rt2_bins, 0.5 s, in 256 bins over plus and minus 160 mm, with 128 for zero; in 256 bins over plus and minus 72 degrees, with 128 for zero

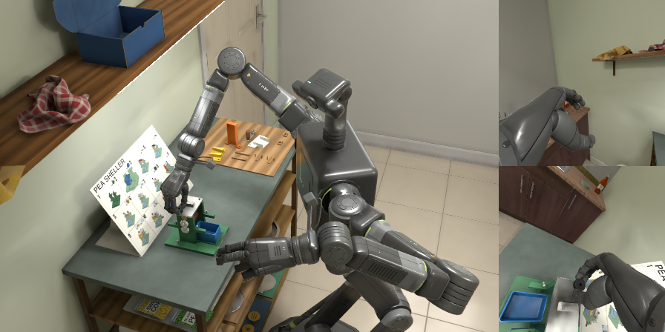R 461 -175 166, 0 -1 -100, 73 69 -1, 18, tips 16 31 124, 24 63 125, 7 64 125, -10 42 56, -22 42 51. L 333 421 508, 61 -45 -65, -80 -35 -50, 61, tips 15 -8 124, 24 -85 125, 6 -85 125, -10 -40 66, -21 -39 59. Base. Camera 406 1268 1382, -11 -80 -59, -99 16 -3

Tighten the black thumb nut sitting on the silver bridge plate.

0 128 129 128 128 128 92 246 128 124 129 128 130 128 128 130 129 128 128 128 128 128 128 128 128 128 128 128 128 91 128 128 128 128 128 128 128 128 128 128 128 128 128 128 128 128 128 128
